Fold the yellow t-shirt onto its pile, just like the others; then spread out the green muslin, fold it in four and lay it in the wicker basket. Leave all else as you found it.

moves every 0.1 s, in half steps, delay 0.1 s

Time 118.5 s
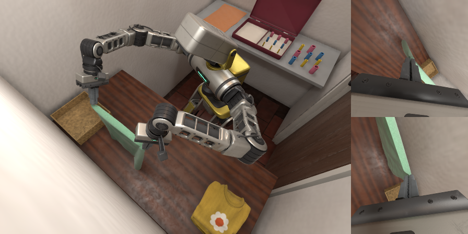C560 R422658356484585449440451437002e461640443 L479658309466594497406466491002e563633299

L502500501528424501500e505488504
L502500501525424502500
L502498501527424503500
L500500500527424503500
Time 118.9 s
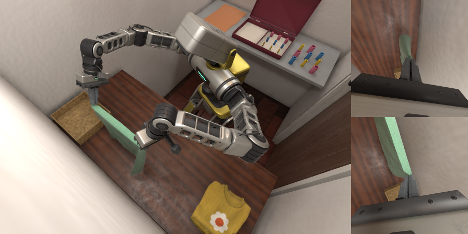C560 R422658356484585449440451437002e461640443 L479658309466594497428472437002e564632300

L500500500525430502500
L502500501515456500500
hold
hold
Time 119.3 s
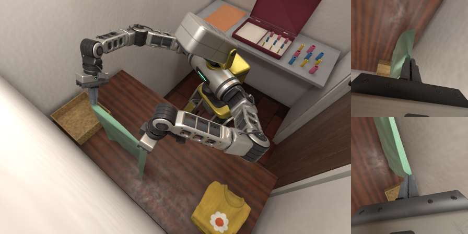C560 R422658356484585449440451437002e461640443 L479658309466594497459482411002e564631300

L500500500500498500500
hold
hold
hold
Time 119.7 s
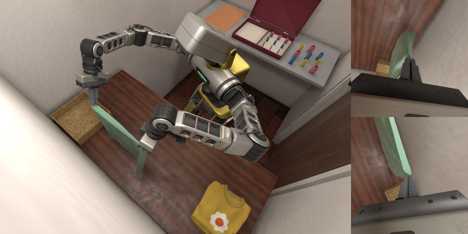C560 R422658356484585449440451437002e461640443 L479658309466594497459482410002e564631300

hold
hold
hold
hold
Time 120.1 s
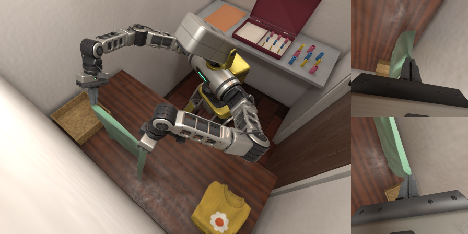C560 R422658356484585449440451437002e461640443 L479658309466594497459482410002e564631300

hold
R504526506503500499500 L506526507502506496500
R510550513506500496500 L513550514502512494500
R518558525507498494500 L520558524502512494500
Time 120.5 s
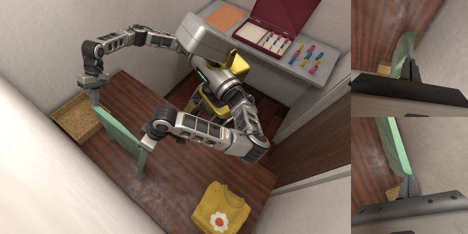C560 R423662357485586451440452436002e460641444 L479662310468595498456483412002e565632300

R527552533508498492500 L530552532505512493500
R531548539510498491500 L534548538505512493500e522514490
R533548540510498491500 L534548538505510493500
R533548540510498491500 L533548540505510493500
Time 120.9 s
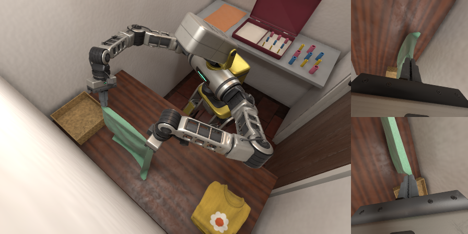C560 R427672363489589455438459433002e457646452 L484672316471596503449487415002e568636297

R530548541510498491500e494512539 L533548540505512493500
R531548539510498491500 L533548540505512493500
R531548539508498491500 L536548539505510493500
R533550540510498491500 L536548539505510493500
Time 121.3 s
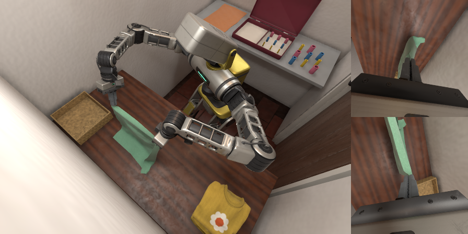C560 R435683372496592461437468429002e456649460 L492683325476597509441492419002e572640295

R533550540510498491500 L534550538505512493500
R534552543510498491500 L535552541507514494500
R536556544511498489500 L536554544506516496500
R536556544514498488500 L538556544506516496500
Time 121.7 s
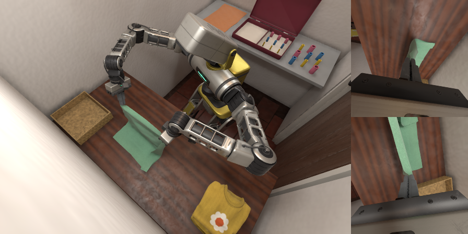C560 R441693380502594467436475427002e455654468 L498692332480597514435497424002e574644293

R536556544514498488500e502514527 L538558544508516497500
R536556544513498490500 L538558544509516495500e507516494
R538556544513498490500 L539556545507516494500
R537558546514498488500 L538556544506516496500
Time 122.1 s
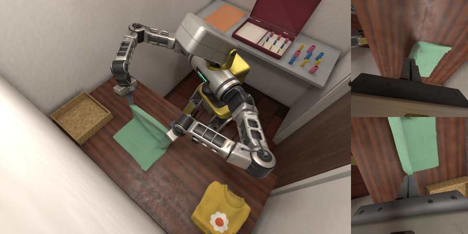C560 R450706390510597476435488425002e455658474 L507706343484596521426503433002e576648292

R535558545512498488500 L538558544506516496500
R536556544512498488500 L538556544508516497500
R534554543513498490500 L538554544508516497500
R534554543513498490500 L537556542506516496500
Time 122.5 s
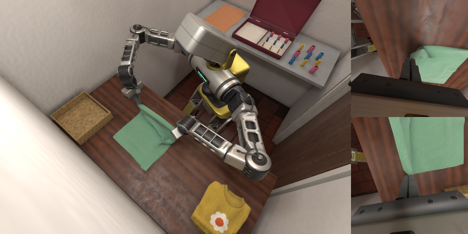C560 R458718400519597485436500423002e456663479 L514718352489596528419507442002e574652291

R536556544513498490500 L537556542506516496500
R536556544513498490500e502514516 L538556544506516496500
R534554543513498490500 L538554544507516499500e476520501
R535552541511498489500 L537554542507514499500
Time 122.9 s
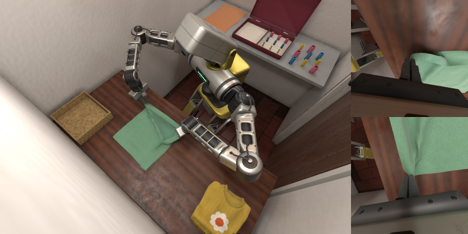C560 R465731409526596494438512423002e457667483 L522730361495594533413512453002e570658290

R535552541511498489500 L535552541506514496500
R528542536510498491500 L531542535505514498500
R521528528507498494500 L523530527504512500500
R518520523506500496500 L523522523504510500500
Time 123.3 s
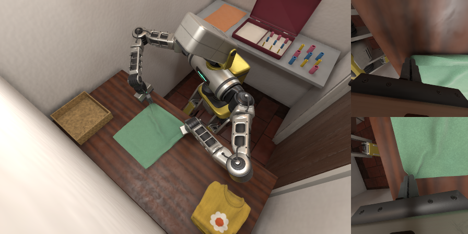C560 R472740417533594502440522423002e458671486 L529740369500593537409515462002e564663291

R517520520506500496500 L519520521503508499500
R512514514 L512512514
L505504504500502500500
hold
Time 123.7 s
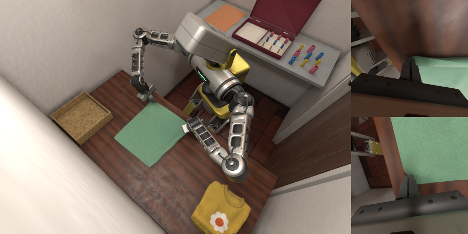C560 R475744420535594504440525424002e459673488 L532744373501592538407515467002e561667292

hold
R497496501500500500511 L503498499500504500511
R498496504500500500524 L503496499498506499524
R500494504 L504494500496508498500
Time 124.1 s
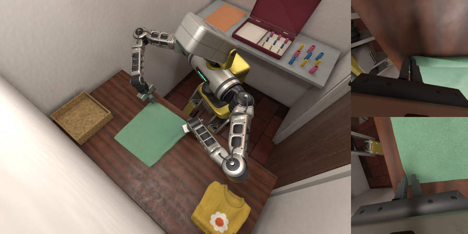C560 R475743421535594504440525424025e459673488 L532743373502592539406515468020e562667292

R500494504500500500504 L505494498496508498504
R497494512 L511492494496510494500
R495492522500500500504 L521490487494514489504
R493490527 L526490485494516489500
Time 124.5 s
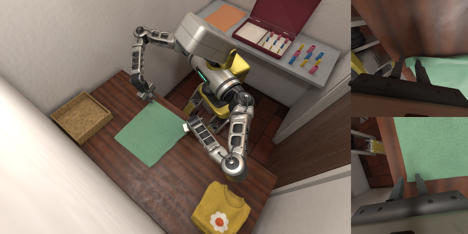C560 R475742423535594504440525424034e459672490 L535742372508593535405517474034e560665292

R491488527500500500503 L524488484494518489503
R485474515501502507500 L517474477492520492500
R479458504502506512503 L505458467491522496503
R477448499500510515500 L502450464492524499500
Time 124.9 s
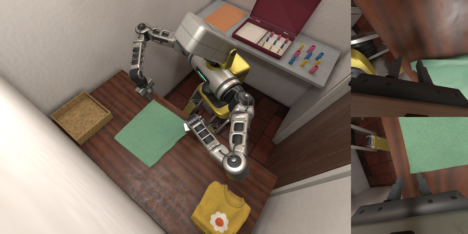C560 R472738427532595504439523425040e462671495 L539737367518594528403522487040e561661292

R475448498500512515500 L499452461494526499500
R463456484499518513500 L495458450494528504500
R452464469500524511500 L490464441496528509500
R447466460501528509500e487478470 L488466436497528512500
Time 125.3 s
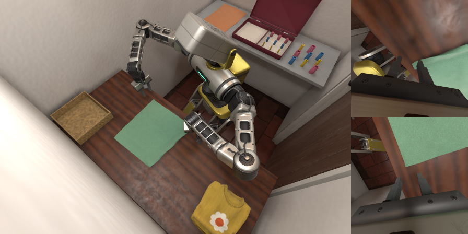C560 R465727425522598500428516432040e462666496 L538727357521596520402520505040e567655291

R447466462501530509500 L487466434496530514500
R447466462498532510500 L488466436496532514500
R447466462498530510500 L488466436498530514500
R444466463500530511500 L486466435498530514500
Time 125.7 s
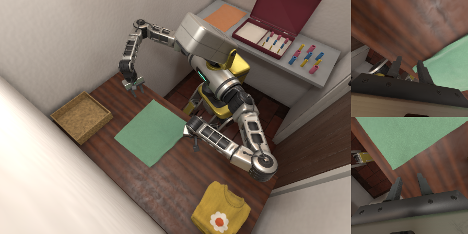C560 R453720416515599496414511451040e459662490 L535720343515598514404510527040e581655290

R450468465500528511500 L488468441496528514500
R468480478499518508500 L493480465497518507500
L497494488
hold
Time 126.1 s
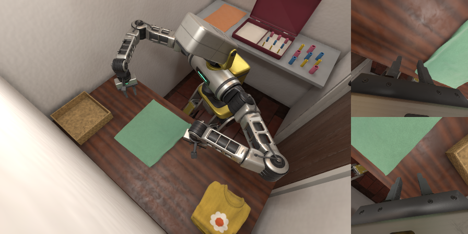C560 R445714411508599494406505465040e458660484 L534714334509599511409504542040e590656291

hold
L490514535500500500492
L479528569503498499485e424480500
L474532582503498497500e408476502
